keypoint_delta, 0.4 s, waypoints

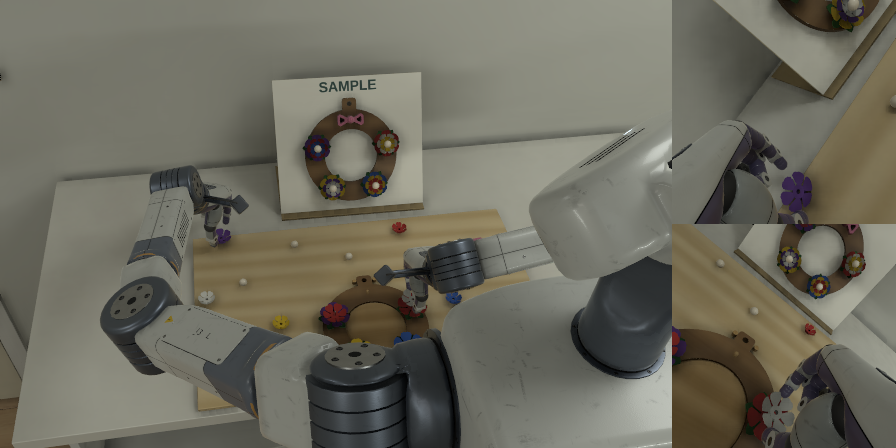R 163 947 762, 0 100 0, -17 0 99, 20, tips 15 23 124, 15 72 125, 6 44 71, -10 41 63, -21 40 56. L -200 968 936, 0 100 0, -26 0 -97, 30, tips 15 -16 124, 15 -78 126, 6 -43 73, -9 -40 65, -21 -39 59. Base. Camera 1006, 2 71 70, 100 -3 0

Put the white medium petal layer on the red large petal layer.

R500511499498501516503501486t500502500i500497500m500500500r500500500l500500501 L500512500500500497503500505t500501500i500500500m500500500r500500500l500500500 B500500500
